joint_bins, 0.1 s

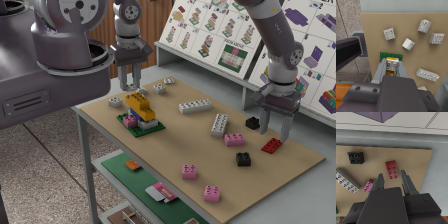R joints 9 74 17 54 0 35 -22, 552 -267 55, 0 0 -100, 23 -97 0, 48. L joints -13 35 45 95 -2 7 95, 362 120 107, -2 1 -100, 98 -18 -3, 31. Torso joints 830. Base. Camera -222 -811 639, 53 68 -50, 79 -62 -1

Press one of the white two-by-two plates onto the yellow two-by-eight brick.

128 128 128 128 128 128 128 131 126 131 129 126 134 126 125 0 128 128 128 128
